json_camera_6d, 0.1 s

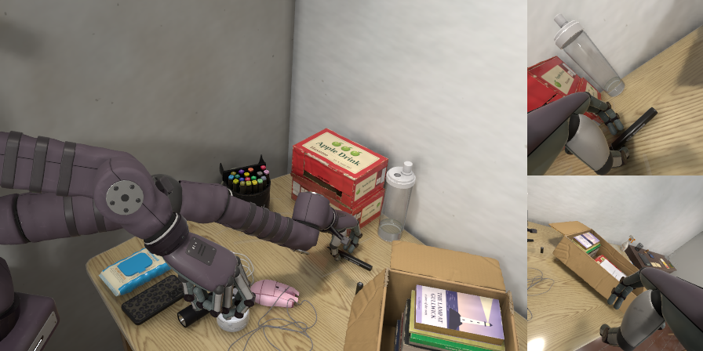R -78 203 839, -1 81 58, 98 11 -13, 34, tips 16 17 140, 24 66 140, 6 66 140, -9 32 70, -22 32 63. L 211 203 1435, 6 77 64, -71 48 -51, 28, tips 15 -20 139, 24 -64 141, 7 -64 140, -9 -32 70, -22 -32 62. Camera 1016, 1 -81 -58
{"right": {"position": [-0.078, 0.203, 0.839], "rotation": [0.174, -0.571, 0.802, 0.985, 0.112, -0.133], "gripper": 0.034, "thumb": [0.016, 0.017, 0.140], "index": [0.024, 0.066, 0.140], "middle": [0.006, 0.066, 0.140], "ring": [-0.009, 0.032, 0.070], "little": [-0.022, 0.032, 0.063]}, "left": {"position": [0.211, 0.203, 1.435], "rotation": [0.699, 0.423, -0.577, -0.712, 0.483, -0.509], "gripper": 0.028, "thumb": [0.015, -0.020, 0.139], "index": [0.024, -0.064, 0.141], "middle": [0.007, -0.064, 0.140], "ring": [-0.009, -0.032, 0.070], "little": [-0.022, -0.032, 0.062]}}

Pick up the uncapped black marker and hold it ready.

{"right": {"position": [-0.078, 0.203, 0.839], "rotation": [0.174, -0.572, 0.802, 0.985, 0.112, -0.134], "gripper": 0.034, "thumb": [0.015, 0.017, 0.139], "index": [0.024, 0.066, 0.141], "middle": [0.006, 0.067, 0.141], "ring": [-0.009, 0.032, 0.070], "little": [-0.022, 0.031, 0.063]}, "left": {"position": [0.210, 0.205, 1.435], "rotation": [0.705, 0.420, -0.571, -0.706, 0.486, -0.515], "gripper": 0.018, "thumb": [0.015, -0.026, 0.139], "index": [0.024, -0.059, 0.141], "middle": [0.007, -0.059, 0.140], "ring": [-0.009, -0.032, 0.070], "little": [-0.022, -0.032, 0.063]}}
